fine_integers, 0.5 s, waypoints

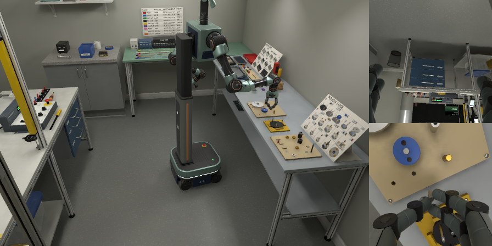R 472 -420 948, 7 0 -100, 84 -54 6, 0, tips 0 -7 145, 12 10 147, -12 3 146. L -28 298 848, -76 10 -64, -14 -99 0, 126, tips 0 75 145, 12 -74 147, -12 -74 147. Base. Camera -720 -1947 1964, 25 80 -54, 95 -30 -1
47159,-42012,94776,27268,14884,978,0,0,-738,14543,1152,1022,14685,-1151,332,14571,-2767,29777,84801,-27921,1964,12974,12610,0,7512,14545,1151,-7408,14653,-1152,-7408,14653,0,0,0

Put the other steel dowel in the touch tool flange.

44864,-54087,94694,27597,14141,1056,0,0,-330,14382,1151,480,14498,-1152,175,14476,-2781,29778,84803,-27927,1969,12970,12610,0,7516,14544,1151,-7410,14652,-1152,-7409,14652,1,2,1
